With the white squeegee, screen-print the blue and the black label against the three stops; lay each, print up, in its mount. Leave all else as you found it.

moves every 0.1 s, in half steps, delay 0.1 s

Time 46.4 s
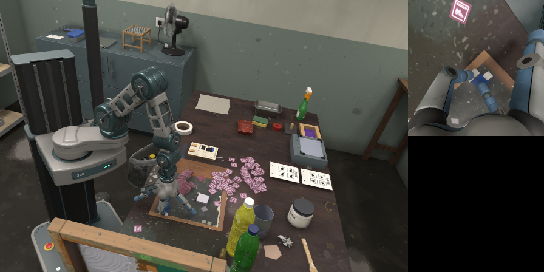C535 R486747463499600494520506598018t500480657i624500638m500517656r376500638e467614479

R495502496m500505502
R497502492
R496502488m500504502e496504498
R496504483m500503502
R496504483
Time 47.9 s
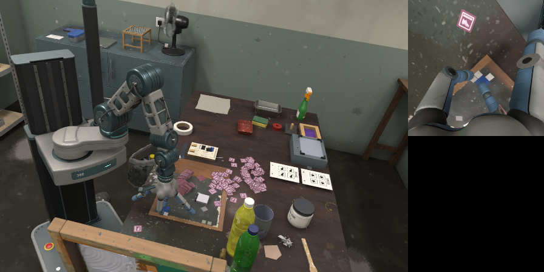C535 R486743460499600495520505598020t500480657i624500638m500520658r376500638e463611479

R531480525506500498500
R522486519
R510492510
R502498503
hold
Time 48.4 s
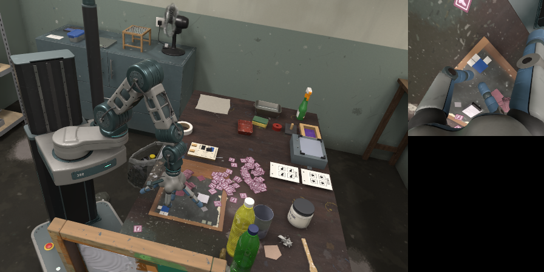C535 R492738466500600499520501598020t500480657i624500638m500520657r376500638e462610483

hold
hold
Rt500490499i495500504m500506499
Ri488500510
Rt500489500m500506499
Rt500486501i489500508m500507500
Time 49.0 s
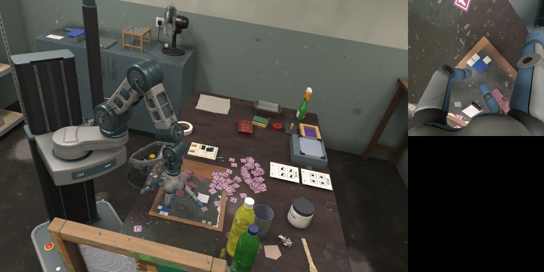C535 R492739466500600499520500598031t500473657i619500642m500523657r376500638e462610483

Ri496500503m500508500
Ri498500501m500508500
Ri498500501m500509501
Ri498500501m500509501
Ri496500502m500507501
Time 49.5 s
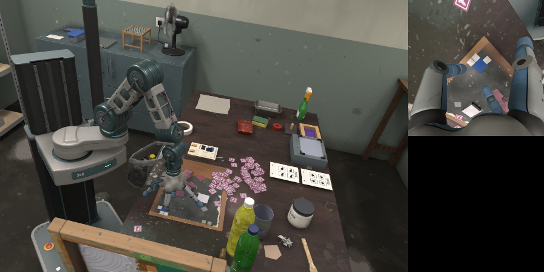C535 R492739466500600499520500598055t500459658i610500649m500534657r376500638e462610483

Ri496500502
Ri496500502
Ri495500502
Ri495500502
R498490489502502499500i495500502
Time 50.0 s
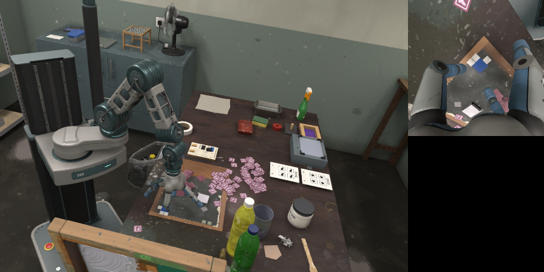C535 R492739466500600499520500598062t500459658i604500652m500540658r376500638e462610483

R493474476499508496500i495500502
R485452454495518493500i495500502
R480430436493526490500i495500502
R476416422494530487500i495500501
R475412418493532486500i496500501
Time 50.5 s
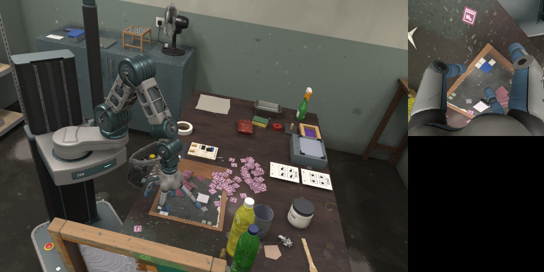C535 R490729457505600497532502595062t500459658i597500655m500540658r376500638e454604483

R475412418491532487500i496500501
R473412419491532487500i495500501
R472412417493534486500i495500501
R471412418493534486500i495500501
R467412421491534487500i495500501
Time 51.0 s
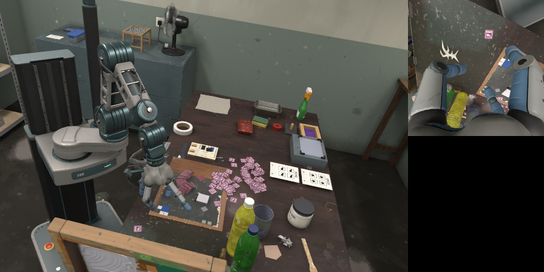C535 R483705435516598486559502581062t500459658i590500657m500540658r376500638e436598488

R466412422491534487500i495500501e477498523
R461412422491534487500i495500500
R461414425491534487500i496500500
R458414425491536484500i496500500
R455414424491536484500i495500500
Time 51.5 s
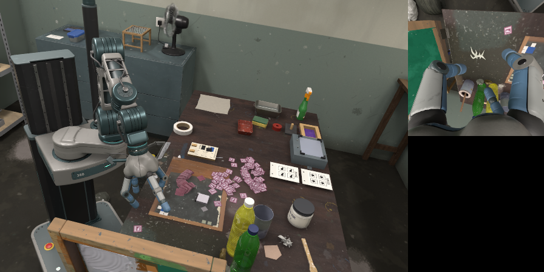C535 R474682414521594472581499559062t500459658i582500658m500540658r376500638e429597493

R453414425490536485500i495500500
R455414427490536485500i495500500
R455414427491534484500i496500500
R453414425491534484500
R453414425490536485500
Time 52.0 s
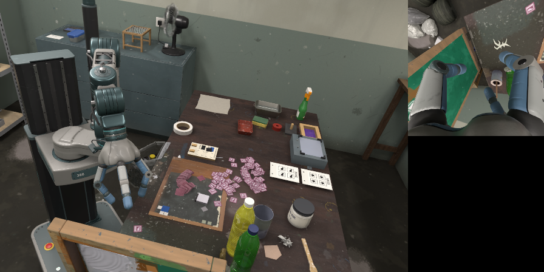C535 R462658394523587457595489530062t500459658i576500658m500540658r376500638e428597491

R456414426490536485500
R456414426490536485500
R453414425490536485500
R454420422491534484500
R458428417494530485500
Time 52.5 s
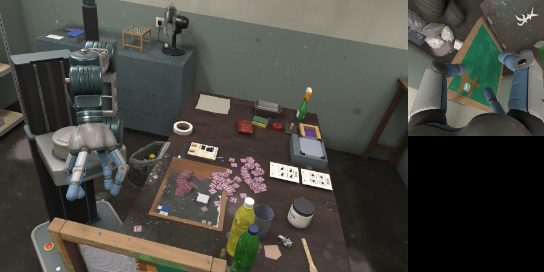C535 R449635374518580443597477498062t500459658i575500658m500540658r376500638e427597480

R464450408502522489500
R472480400512512492500
R479504403515504494500
R482512418515500494500
R486510434514498495500
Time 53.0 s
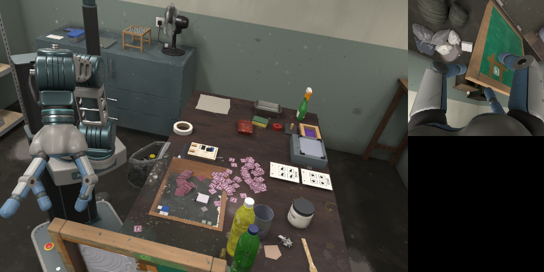C535 R440625350514582445593470479062t500459658i575500658m500540658r376500638e422599451

R489518449512498496500
R492534460511498498500
R499542477
R503542493502498499500
R504530502
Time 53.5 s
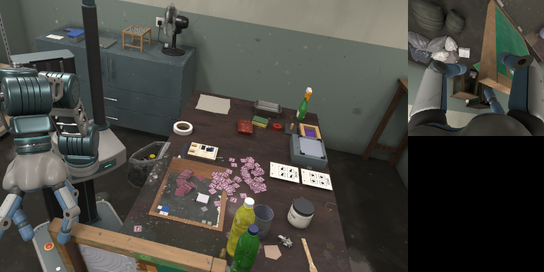C535 R437631337516587453592470477062t500459658i575500658m500540658r376500638e413603430

R499514503
hold
hold
Rm500499499
R503500508m500498499
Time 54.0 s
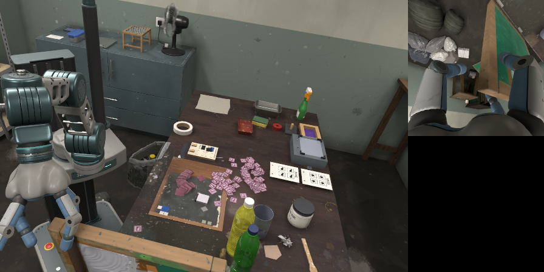C535 R438635338517587453592469477064t500459658i575500658m500542658r376500638e416603433

R508498529497496502500m500497499e520496532
R514494556495494503500m500496499e535490568
R522494589495492506500m500496500e542480607
R529494609493492507500m500497500
R528502619494494509500m500499501
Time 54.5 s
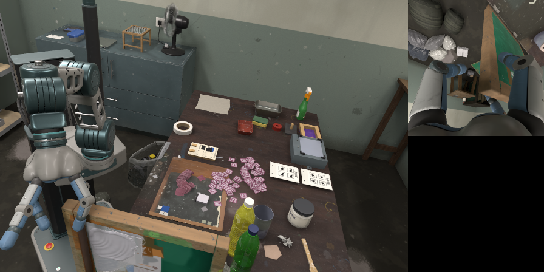C535 R441634351518585451594470482060t500459658i575500658m500539657r376500638e421600446

R528508619494496509500m500502502
R527516617497496509500m500504502
R526520616497494509500m500503500
R525528614500496510500m500501499
R525534611501498512500i496500500
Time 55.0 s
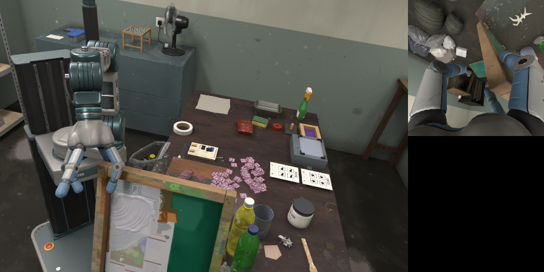C535 R449638382515584447596476488063t500459658i577500657m500541658r376500638e429597483

R526542608502498511500i494500500
R525548607502498511500i492500501
R523554601504500512500i490500501
R522560599504502512500i489500502
R522568596504504512500i490500502
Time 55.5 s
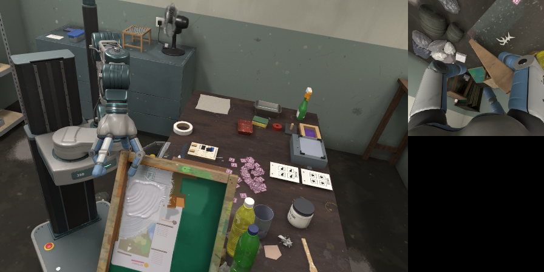C535 R455651410507586449598485490063t500459658i573500657m500541657r376500638e424598508

R522574592504506512500i494500501
R523578586505506514500i500500501
R521582580505508514500i506500500
R521588576505508511500i511500498
R517592571506508508500i512500497
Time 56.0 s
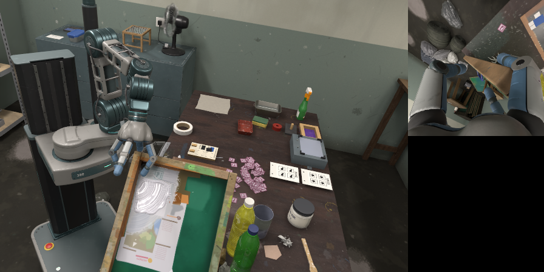C535 R460672434495587451599497484063t500459658i573500658m500541657r376500638e418598516

R515596565507508503500i509500497
R515600560506504501500i501500499
R514604559498502501500i490500502e547502497
R515606557489500502500i486500503
R515604557481500504500
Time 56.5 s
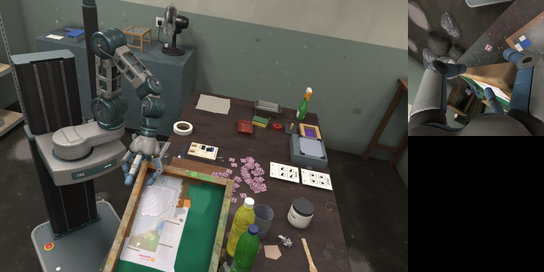C535 R463698451489586451598501480063t500459658i583500655m500541657r376500638e425597515

R515602553476500504500
R514598549475500503500e628556524
R511592544480500502500i494500501e625568530
R508582536482500502500
R507572532487500502500
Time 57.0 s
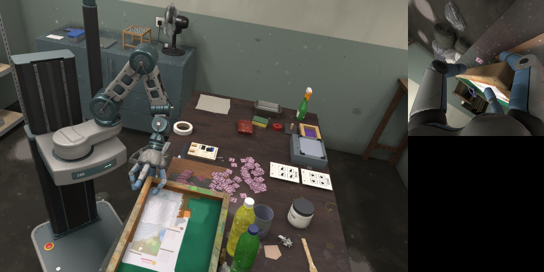C535 R466724464486573433598501480063t500459658i577500657m500541657r376500638e456609519

R506558527491500501500
R505540521494500499500
R506520523
R506504527
R505498525503500501500
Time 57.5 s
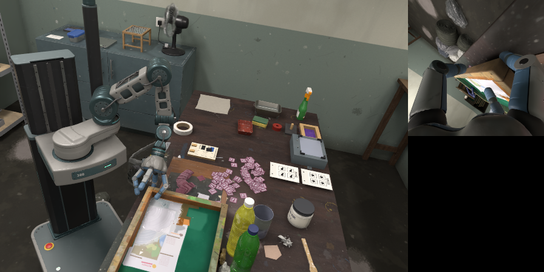C535 R467735471485567427598500480063t500459658i577500657m500541657r376500638e469626530

R504498519
R502500513
R502498511
R504490512i494500501
R504484517i493500501
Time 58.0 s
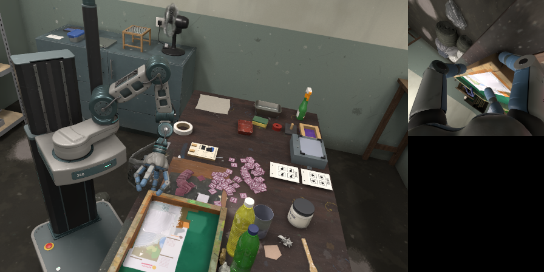C535 R468735475485567428598500480063t500459658i574500657m500541657r376500638e467625534

R502488513
hold
hold
R500500500
Rt500499500i504500500m500501500
R502486506506500498500i550500485
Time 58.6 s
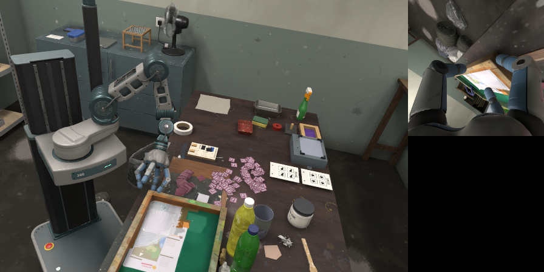C535 R469733477485567428598501480063t500459658i569500658m500541657r376500638e465623535

R505464511514500495500i552500483
R527460511523502494500i538500485
R563474507534502493500i516500489
R595492500540502492500i508500493
R604502496540502492500
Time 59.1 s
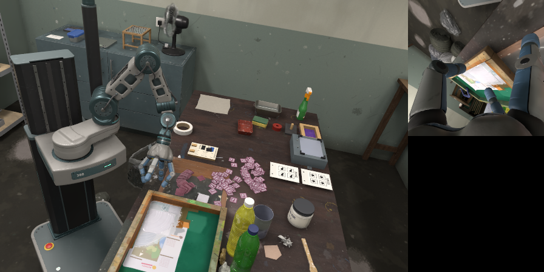C535 R475727480487579440598500479064t500458658i618500643m500542657r376500638e457612528

R606508495540502492500
R608510494539502490500
R606510492539502490500
R605510493539502490500
R605516493539502490500
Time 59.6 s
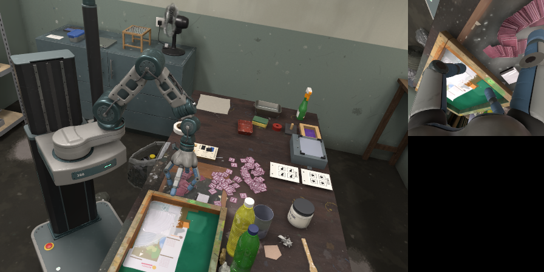C535 R503729480493596471597500477064t500458658i624500638m500542657r376500638e464611510

R600522494539502490500
R579530494532502493500
R547538497520502494500
R522532500509500496500
hold
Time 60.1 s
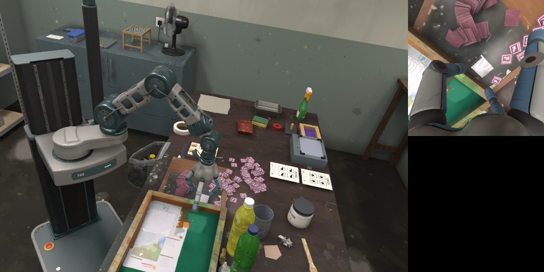C535 R525735479499600499597501476064t500458658i624500638m500542657r376500638e475620494

hold
hold
hold
R500518507500502500500
R499534513500504500500
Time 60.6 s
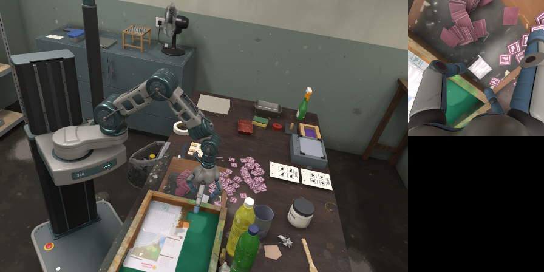C535 R526737479500600501597500476064t500458658i624500638m500542657r376500638e476621493

R500542514
R501540509
R499534503
R498524501
R498512501
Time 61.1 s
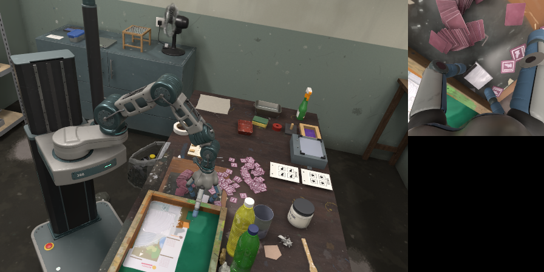C535 R526746482499600501597501474064t500458658i624500638m500542657r376500638e480627493

hold
hold
R500500500500502500500t500505500m500495500
hold
Rt500505500m500495500
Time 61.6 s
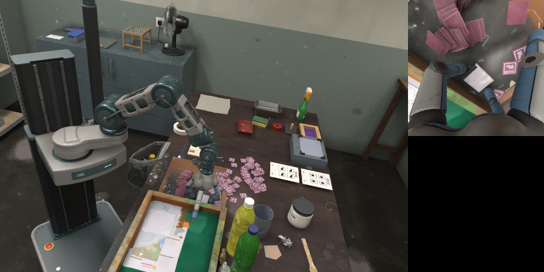C535 R526748482500600500596500473060t500461658i624500638m500540657r376500638e481627493

Rt500505500m500495500
Rt500505500m500495500
Rt500501500m500499500
Rt500504498i498500502m500493497r501500501
Rt500508497i494500505m500487496r504500504
Rt500510496i493500506m500484494r507500506
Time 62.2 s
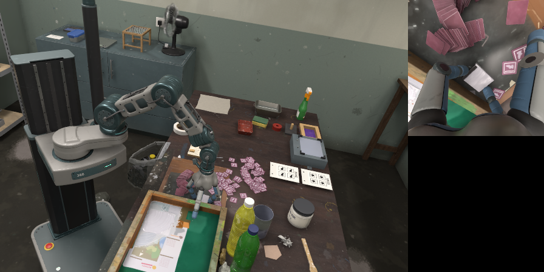C535 R526748482500600500596500473053t500465658i624500638m500536658r376500638e481627493

Ri493500505r507500506
Rt500510497i493500505m500484495r507500506
Ri493500505r507500505
Ri493500505r507500505
Ri493500505r506500504
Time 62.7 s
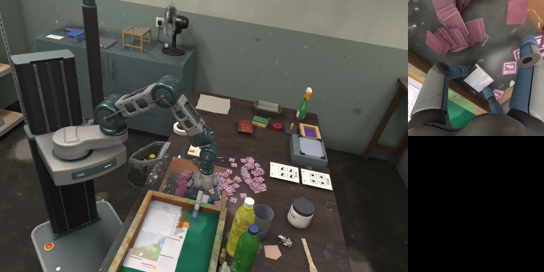C535 R526748482500600500596500473051t500466657i613500646m500535657r386500646e481627493

R500490500i493500504r507500504
R500470500i493500504r506500504
R491448497500506500500i492500504r506500503
R474432491500520500500i493500504m500484494r505500503
R450440484500540500500
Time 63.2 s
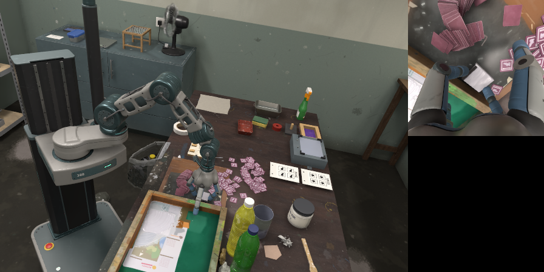C535 R525742482500600500596500472051t500466657i603500653m500535657r395500652e478623494

R425464476500560500500i497500502r504500502
R412486471501572502500
R407498471501574502500
R407500471501574502500
R407500471501576502500i499500500r501500500e452480494
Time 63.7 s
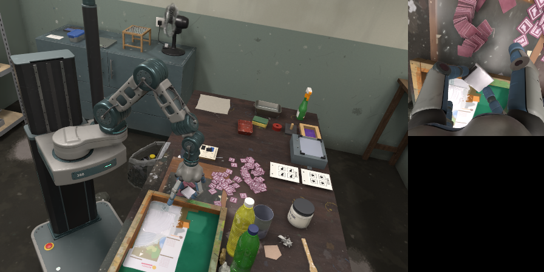C535 R506733476500600501568500427051t500466657i598500656m500535657r401500655e464612493

R406500470498576501500
R407500471498574501500r502500501
R410504472501572502500
R412512471501572502500
R432524479501554502500
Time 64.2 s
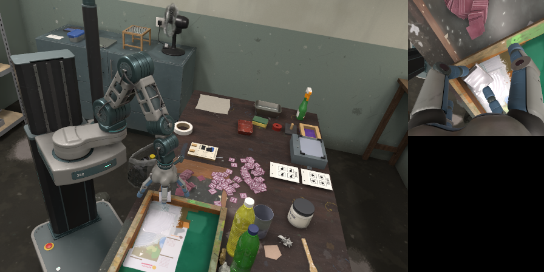C535 R482734468501600501505501400051t500466657i597500656m500535657r402500656e452607490

R466534489498528501500
R491538497
R500530500
R500518500
hold
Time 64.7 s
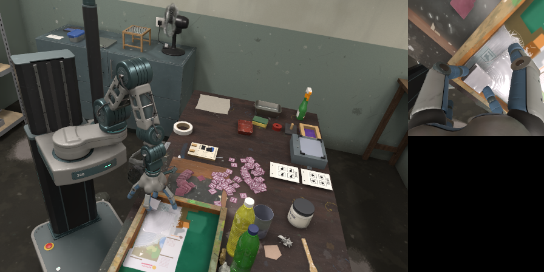C535 R473741465500600500479500402050t500466657i597500656m500535657r403500656e453609484

R496504501
hold
hold
Rt500509498i502500498
Ri493500503
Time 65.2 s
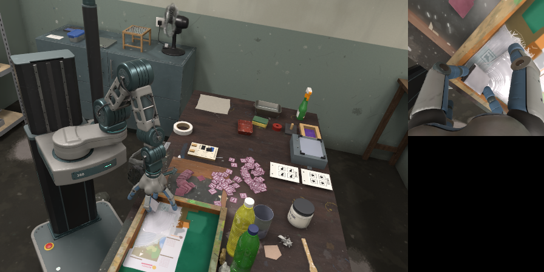C535 R473743465500600500480500402051t500466657i597500656m500535657r403500656e454610483

Ri493500503
Rt500509497i493500503
Ri493500503
Ri493500502
Ri493500502
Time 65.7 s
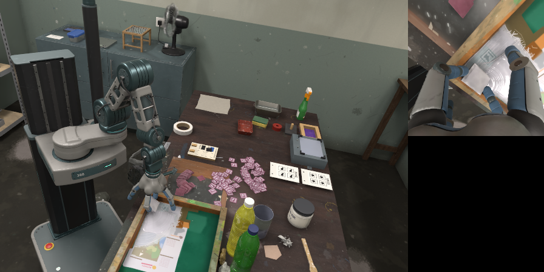C535 R473743465500600500479500402051t500465657i590500659m500535657r403500656e454610483

Ri493500502m500485495
Ri493500502
hold
hold
Ri485500503
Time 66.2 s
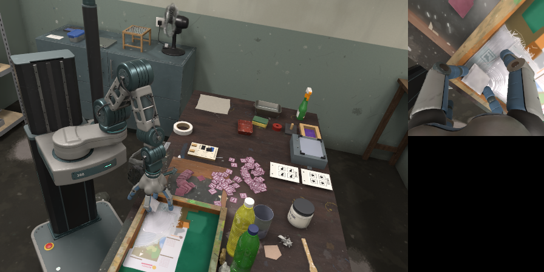C535 R473743465500600500479500402051t500465657i580500662m500535657r403500656e454610483

Ri485500503
Ri485500502
Ri485500501
Ri485500501
Ri485500500
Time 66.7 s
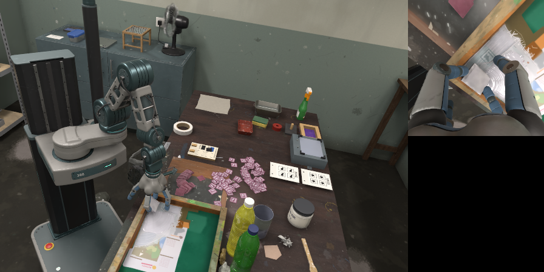C535 R473743465500600500479500402051t500465657i562500665m500535657r403500656e454610483

hold
hold
hold
hold
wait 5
R498500501502498503500
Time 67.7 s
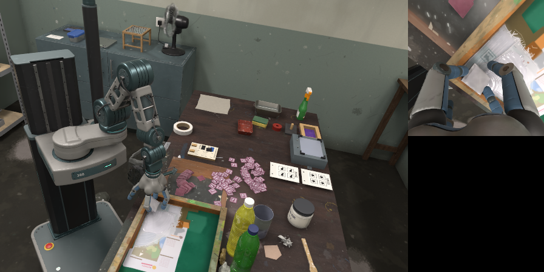C535 R473743465500600500479500402051t500465657i547500665m500535657r403500656e454610483

R511484498504498512500
R525472495504498524500
R548476492507500534500
R563492489509500545500
R570502486511500551500
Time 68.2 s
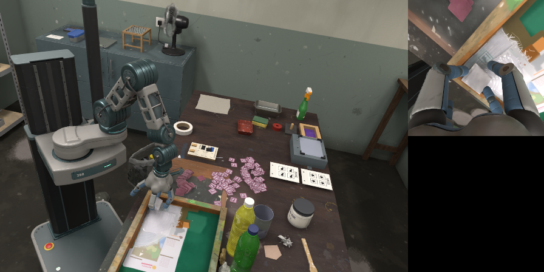C535 R478738464485599504480500402051t500465657i547500665m500535657r403500656e459612484

R569506487510500549500
R556512490508500540500
R542520493506498530500
R522526497504498517500
R507528500i485500497
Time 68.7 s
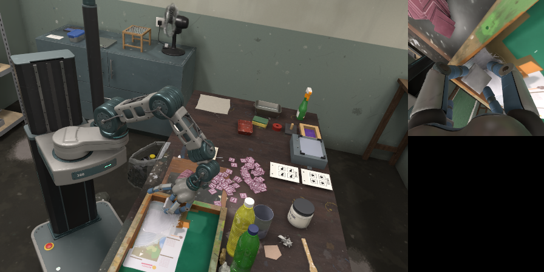C535 R492740461448585511480500402051t500465657i543500664m500535657r403500656e483632478

R497524502i486500496
R493516500500500500500i486500496
R485510503i486500495
R473510506i486500495
R464510508i486500495
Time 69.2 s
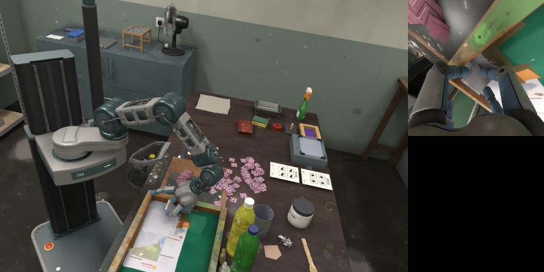C535 R493742461447584511480500402050t500466657i528500661m500535657r403500656e485636477

R461508510
R461508510
R461508510
R461508510
R461508510
